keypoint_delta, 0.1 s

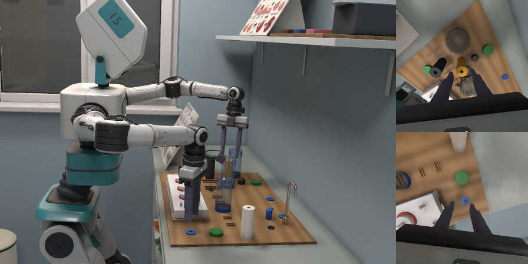R 5 550 1281, 0 100 1, -34 0 -94, 46. L 156 484 1779, -6 99 -16, 94 0 -34, 52. Base. Camera 619, 1 22 98, 100 -5 0

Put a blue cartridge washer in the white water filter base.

R501512489501501499501500499 L500500501500499499500499499 B500500500
